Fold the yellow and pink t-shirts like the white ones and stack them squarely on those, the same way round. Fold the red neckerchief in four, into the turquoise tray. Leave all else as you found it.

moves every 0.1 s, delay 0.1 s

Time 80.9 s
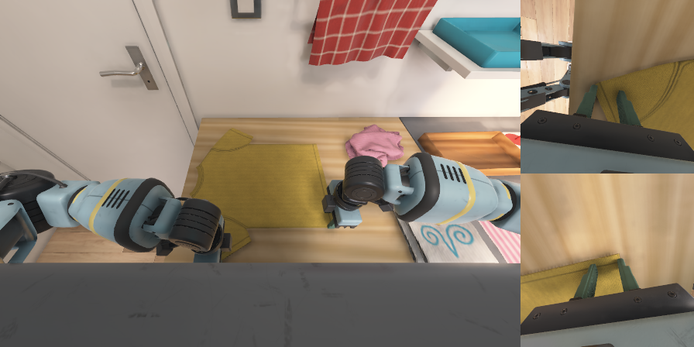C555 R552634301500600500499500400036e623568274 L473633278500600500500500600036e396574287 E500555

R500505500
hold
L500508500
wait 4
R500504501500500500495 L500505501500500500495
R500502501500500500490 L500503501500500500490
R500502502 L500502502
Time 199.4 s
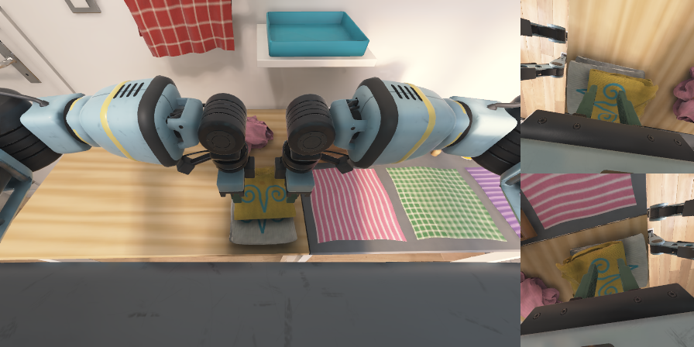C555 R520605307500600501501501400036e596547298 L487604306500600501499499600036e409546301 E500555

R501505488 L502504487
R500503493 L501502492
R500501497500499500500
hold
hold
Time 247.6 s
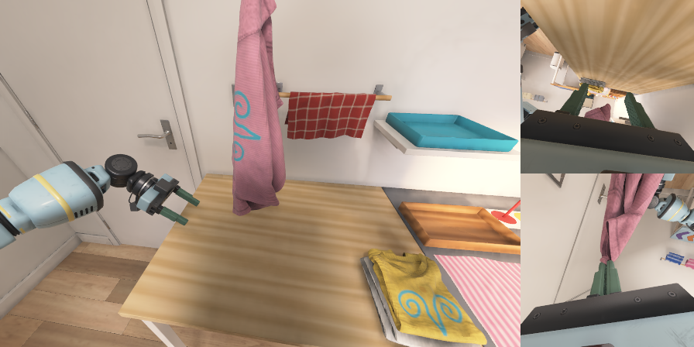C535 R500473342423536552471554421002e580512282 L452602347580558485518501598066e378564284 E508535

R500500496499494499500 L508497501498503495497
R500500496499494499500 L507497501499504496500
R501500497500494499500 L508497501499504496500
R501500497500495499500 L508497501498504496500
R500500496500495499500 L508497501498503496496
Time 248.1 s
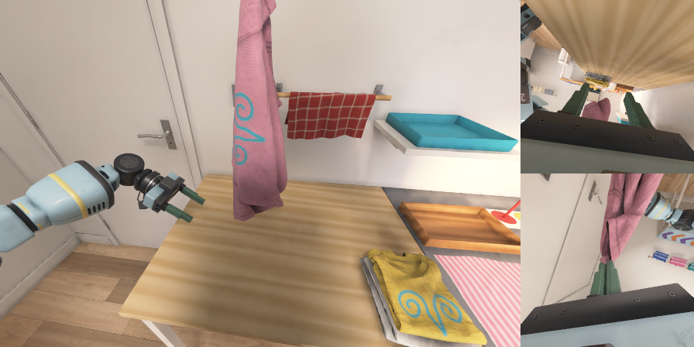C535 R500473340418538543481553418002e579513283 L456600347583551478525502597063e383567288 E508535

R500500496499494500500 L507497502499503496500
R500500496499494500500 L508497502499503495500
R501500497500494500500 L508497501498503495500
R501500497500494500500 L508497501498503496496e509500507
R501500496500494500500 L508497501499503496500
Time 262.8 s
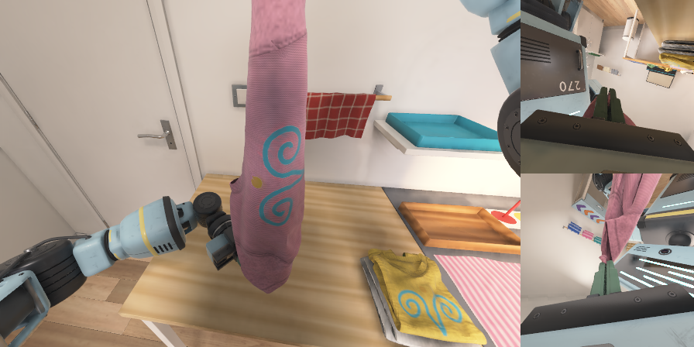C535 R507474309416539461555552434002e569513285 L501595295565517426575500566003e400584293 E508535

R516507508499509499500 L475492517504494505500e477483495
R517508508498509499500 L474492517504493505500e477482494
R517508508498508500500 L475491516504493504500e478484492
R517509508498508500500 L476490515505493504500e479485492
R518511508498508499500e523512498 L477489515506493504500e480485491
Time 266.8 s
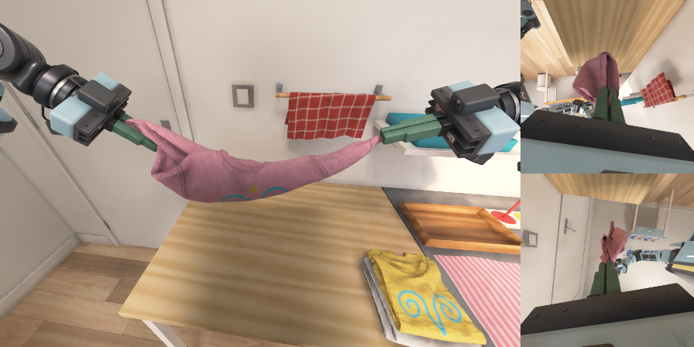C535 R552536326409536519494534406002e621568264 L453538332570570513517466592003e369544277 E508535

R501536506497506501500 L503469509505493508500e514477513
R501536506497506502500 L503470509505494507500e515475512
R501535505497506502500 L503470508505494507500
R501534504496505502500 L504473507505494507500
R501532504496505502500 L504474506506494507500
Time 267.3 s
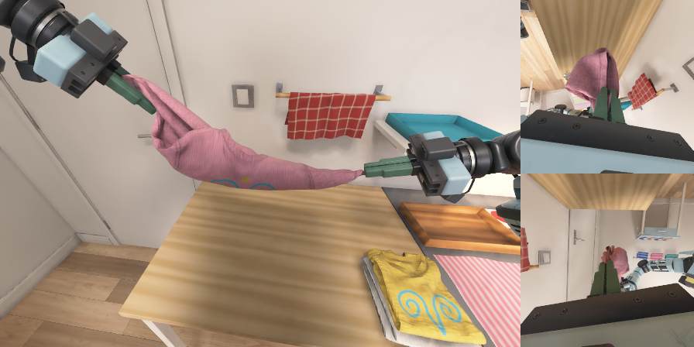C535 R553557329410534527482527405002e623582254 L455521337556578529511459590003e379531286 E508535

R499530504497504501500 L505477506506494506500
R497528504497504501500 L506478505506494506500
R493527504497504502500e500511491 L508479504506495505500
R488526504496504502500 L510480503506495505500
R483526505496504502500 L513481503506495505500
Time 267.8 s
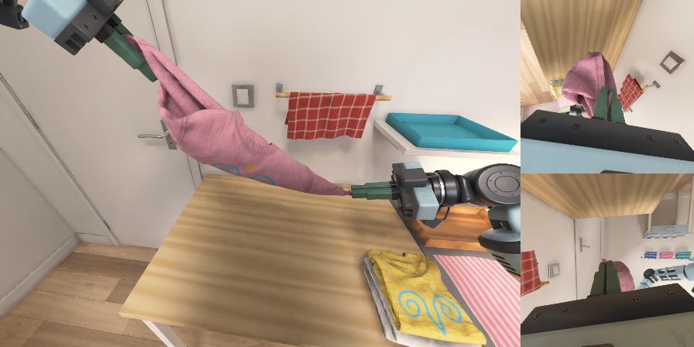C535 R551571331411534531475521405002e623587250 L458510339544580541508451587003e386522288 E508535

R479524506497504502500 L515481503506495505500
R476525506497504502500 L517483503506495505500e517481502
R473524506497504502500 L518483502506496504500e518479501
R469523506496503502500 L520483501506496504500
R468521506496503502500 L520485500506496504500
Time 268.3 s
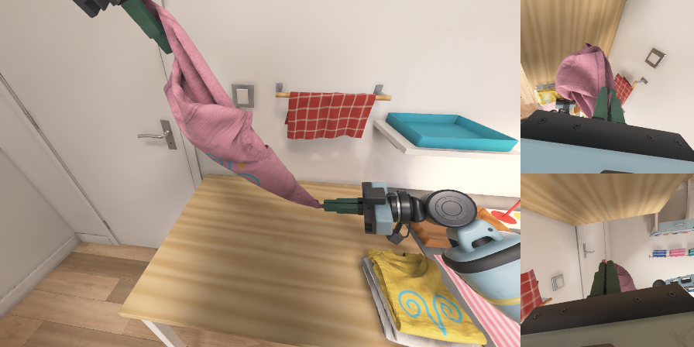C535 R536586334412532535468513406002e616596251 L468499340532578554505442581003e398510291 E508535

R471520505497503502500 L519488500506496504500
R475516504498502502500 L517489500505497503500
R481510503498501501500 L513492499503498502500
R488506502 L508496499502499501500
R495503501500501500500 L503498500
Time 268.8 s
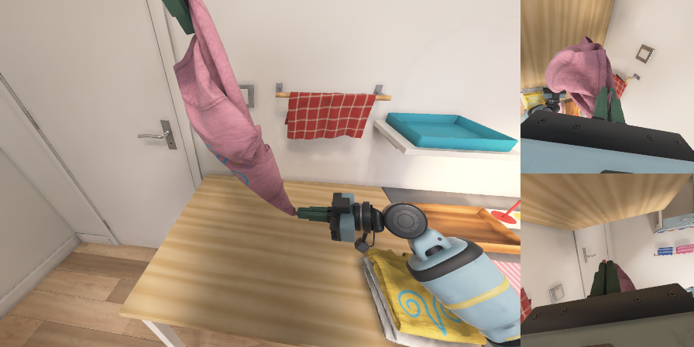C535 R524593336412531536465509407002e609601253 L476495340525575561504436577003e406505291 E508535

hold
L500499500500500500500
hold
L500500500
hold
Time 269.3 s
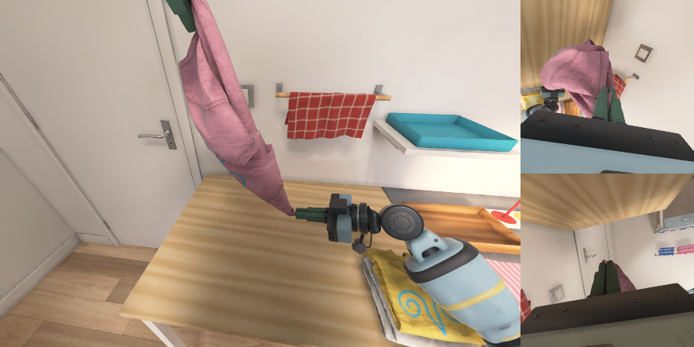C535 R524593336412531537464509407002e609601253 L476494340525575561504436577003e406504291 E508535

hold
hold
hold
hold
hold
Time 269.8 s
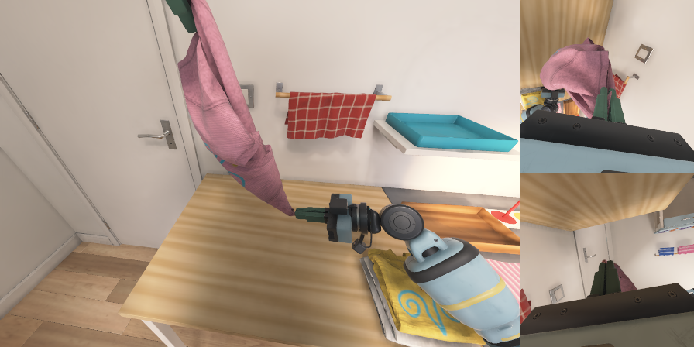C535 R524593336412531537464509407002e609601253 L476495340525575561504436577003e406504291 E508535

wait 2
E501499
E508484
E521456
E535427
E543411
E539419
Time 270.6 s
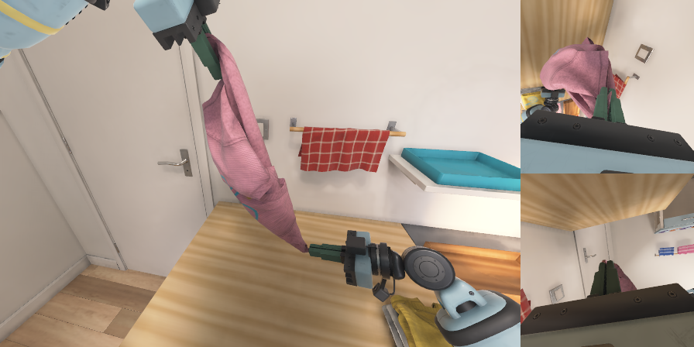C521 R536599331417531547453509412002e611606239 L490500341532575558513436576003e414510300 E515521

E526446
hold
hold
hold
hold
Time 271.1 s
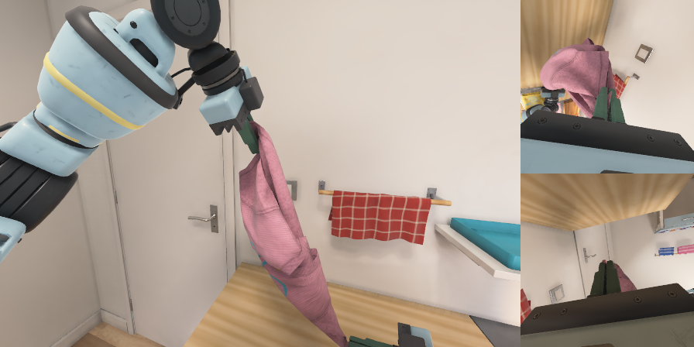C510 R545603328422531554446509416002e612610229 L500504341537575555520436574003e421514308 E520510

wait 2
R499503501500500501510
R497506501500500501521
R495509502
R495511502500500500510
R496509501
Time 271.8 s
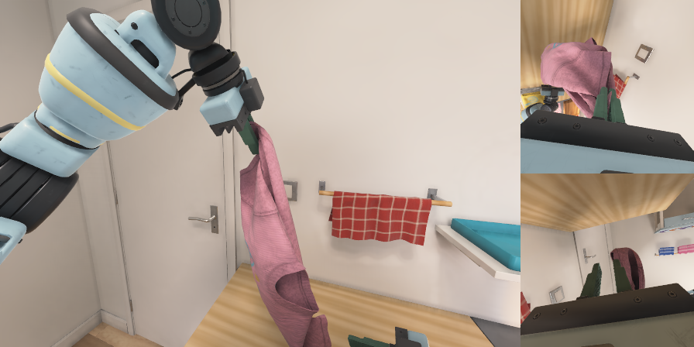C510 R544606328422530554446508416029e610612229 L500504341537575555520436574003e421514308 E520510

R498505500500500500504
R501499497
R504493493500501500500
R508487489501502501500
R511482486501503501504
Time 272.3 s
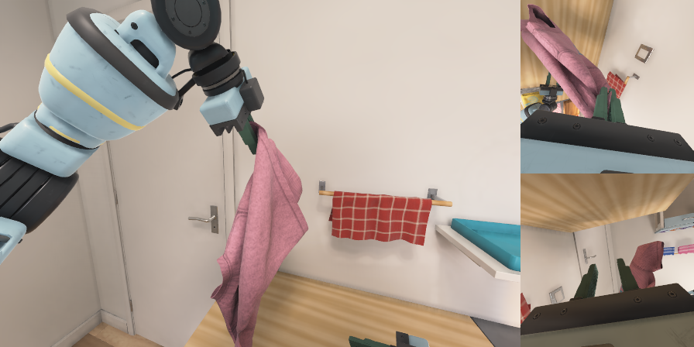C510 R545605326422530555444508417036e612612226 L500504341537575555520436574003e421514308 E520510

R515476483501503502500
R517471480502503502500
R518469479502503502500
R517469480501503502500e518485482
R513476485501502502500
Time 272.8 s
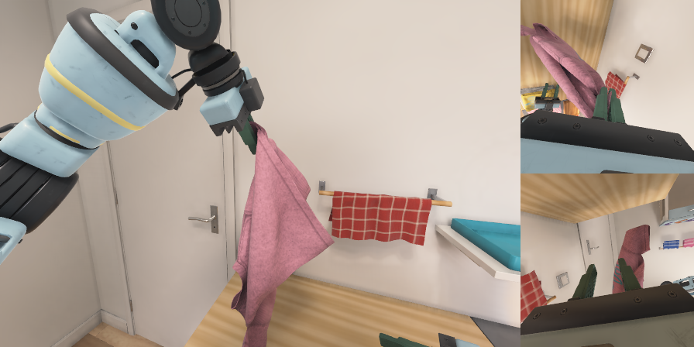C510 R554590316425526561439508421040e620607217 L500504341537575555520436574003e421514308 E520510

R509484491
R504493496
hold
hold
hold
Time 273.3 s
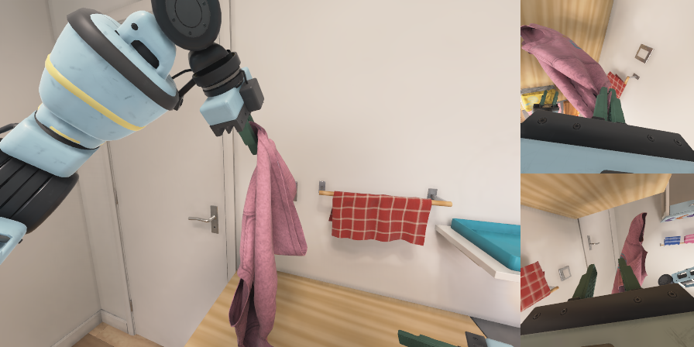C510 R556586313425525561438508422040e623605214 L500504341537575555520436574003e421514308 E520510

hold
hold
hold
hold
hold
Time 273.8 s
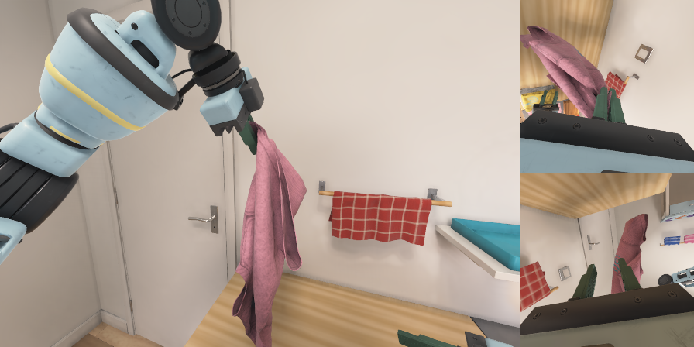C510 R556586313425525561439508422040e623605215 L500504341537575555520436574003e421514308 E520510

hold
hold
hold
hold
hold
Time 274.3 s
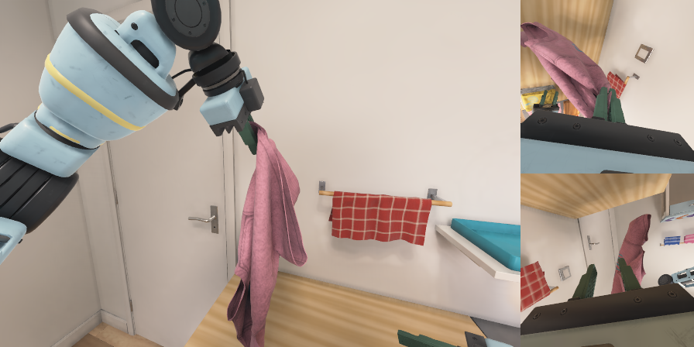C510 R556586313425525561439508422040e622605215 L500504341537575555520436574003e421514308 E520510

hold
hold
hold
hold
hold
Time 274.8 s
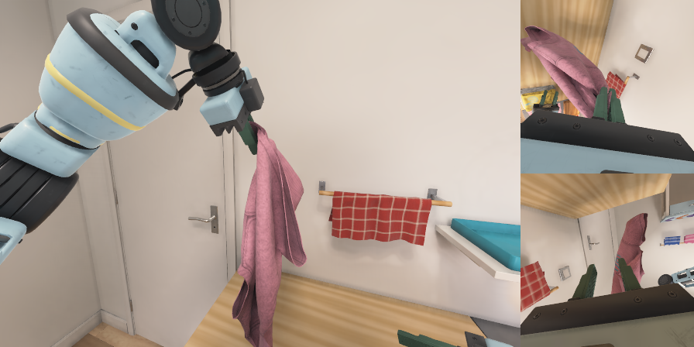C510 R556586313425525561439508422040e622605215 L500504341537575555520436574003e421514308 E520510

hold
hold
hold
hold
hold
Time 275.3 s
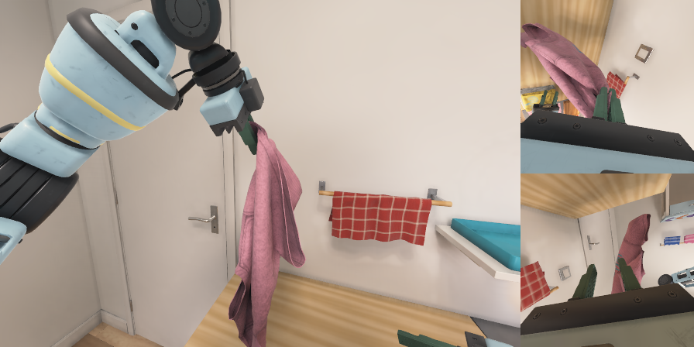C510 R556586313425525561439508422040e622605215 L500504341537575555520436574003e421514308 E520510

hold
hold
hold
hold
hold
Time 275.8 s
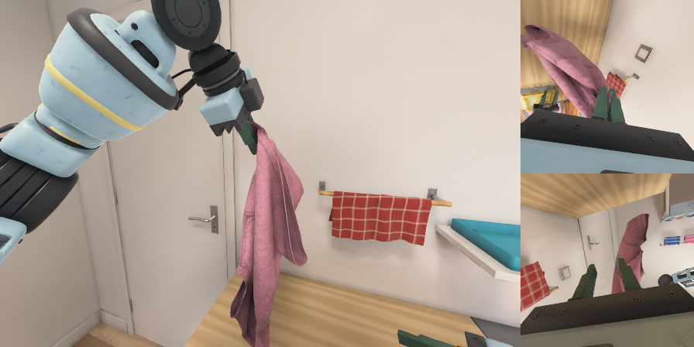C510 R556586313425525561439508422040e622605215 L500504341537575555520436574003e421514308 E520510

hold
hold
hold
hold
hold
